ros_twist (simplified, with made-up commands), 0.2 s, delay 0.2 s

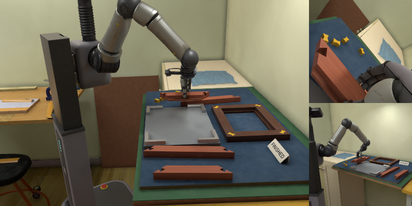R 338 -372 85, 1 1 -100, 52 85 1, 30, tips 14 17 106, 17 59 105, 3 59 105, -10 69 102. Base. Camera -303 -1294 493, 44 82 -37, 87 -48 -4

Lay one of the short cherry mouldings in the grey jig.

twist: {linear: {x: -0.043, y: -0.008, z: -0.026}, angular: {x: 0.01, y: -0.01, z: 0.06}}
gripper: {position: 0.015}
thumb: {thumb_x: 0.000, thumb_y: 0.000, thumb_z: 0.000}
index: {index_x: 0.000, index_y: 0.000, index_z: 0.000}
middle: {middle_x: 0.000, middle_y: 0.000, middle_z: 0.000}
ring: {ring_x: 0.000, ring_y: 0.000, ring_z: 0.000}
cmd_vel: {linear: {x: 0.000, y: 0.000}, angular: {z: 0.00}}
